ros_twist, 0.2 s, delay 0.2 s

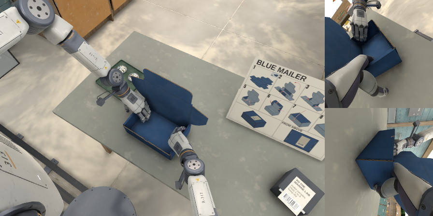R 547 -134 821, 74 15 -65, -13 99 8, 5, tips 18 37 123, 21 56 124, 4 57 125, -13 59 121, -27 59 110. L 494 103 803, 3 6 -100, -17 98 5, 75, tips 15 -2 124, 21 -92 125, 4 -92 125, -12 -92 121, -28 -94 107. Base. Camera 227 -311 1656, 38 35 -86, 67 -74 -1

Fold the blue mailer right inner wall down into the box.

right_twist: {linear: {x: -0.003, y: 0.000, z: -0.009}, angular: {x: 0.00, y: -0.03, z: 0.01}}
right_gripper: {position: 0.000}
right_thumb: {thumb_x: 0.000, thumb_y: 0.000, thumb_z: 0.000}
right_index: {index_x: -0.002, index_y: -0.006, index_z: -0.008}
right_middle: {middle_x: 0.000, middle_y: 0.000, middle_z: 0.000}
right_ring: {ring_x: 0.000, ring_y: 0.000, ring_z: 0.000}
right_little: {little_x: 0.000, little_y: 0.000, little_z: 0.000}
left_twist: {linear: {x: 0.000, y: 0.000, z: 0.000}, angular: {x: 0.00, y: 0.00, z: 0.00}}
left_gripper: {position: 0.076}
left_thumb: {thumb_x: 0.000, thumb_y: 0.000, thumb_z: 0.000}
left_index: {index_x: 0.000, index_y: 0.000, index_z: 0.000}
left_middle: {middle_x: 0.000, middle_y: 0.000, middle_z: 0.000}
left_ring: {ring_x: 0.000, ring_y: 0.000, ring_z: 0.000}
left_little: {little_x: 0.000, little_y: 0.000, little_z: 0.000}
cmd_vel: {linear: {x: 0.000, y: 0.000}, angular: {z: 0.00}}
